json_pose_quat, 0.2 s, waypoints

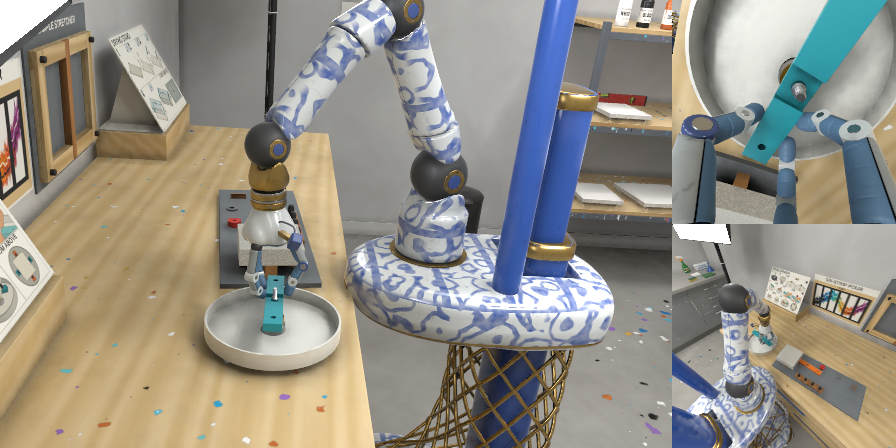R 378 214 934, -6 5 -100, 100 -1 -6, 32, tips 0 -30 147, 15 13 145, -16 14 144. Base. Camera 357 1231 1475, -8 -92 -38, -100 5 8
{"arm": {"position": [0.378, 0.214, 0.934], "rotation": [0.038, -0.710, -0.703, 0.002], "gripper": 0.032, "thumb": [0.000, -0.030, 0.147], "index": [0.015, 0.013, 0.145], "middle": [-0.016, 0.014, 0.144]}, "base": [0.000, 0.000, 0.000]}

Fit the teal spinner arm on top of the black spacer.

{"arm": {"position": [0.378, 0.214, 0.933], "rotation": [0.038, -0.710, -0.703, 0.001], "gripper": 0.036, "thumb": [0.000, -0.032, 0.146], "index": [0.017, 0.014, 0.145], "middle": [-0.019, 0.014, 0.144]}}
